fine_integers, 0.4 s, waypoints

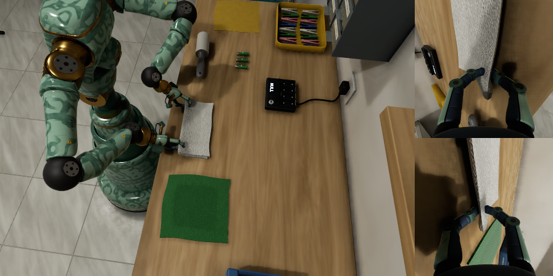R 354 -210 25, 86 10 -50, 50 2 87, 3, tips 0 -9 95, 0 4 95. L 347 -45 25, 67 -5 -74, -74 -2 -67, 2, tips 0 11 96, 0 -3 95. Camera 497 -662 920, -6 48 -87, 99 13 0
35351,-21000,2461,15433,16664,10021,258,0,-940,9546,0,408,9501,34708,-4508,2505,-18089,18052,-7535,245,0,1078,9575,0,-257,9473

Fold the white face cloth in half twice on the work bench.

35359,-21016,2460,15427,16670,10014,0,0,414,8854,0,-1270,8516,34603,-4392,2552,-18092,18051,-7532,443,0,1928,9827,0,-1258,9774
